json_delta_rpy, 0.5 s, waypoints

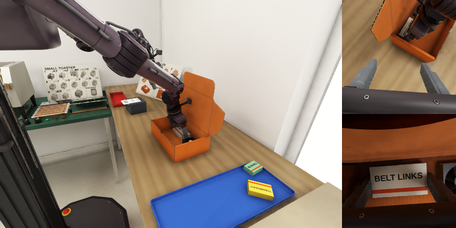R 577 -10 21, 29 2 -96, 6 -100 0, 91. L 532 165 225, 26 -47 -85, -88 -48 0, 75. Base. Camera 232 -653 465, 37 82 -43, 91 -41 1

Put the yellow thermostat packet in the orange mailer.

{"right": {"position": {"x": -0.4, "y": -0.8, "z": 15.0}, "rotation": {"roll": 0.0, "pitch": -0.1, "yaw": 0.1}, "grip": 0.93}, "left": {"position": {"x": -0.1, "y": 0.3, "z": 0.0}}}
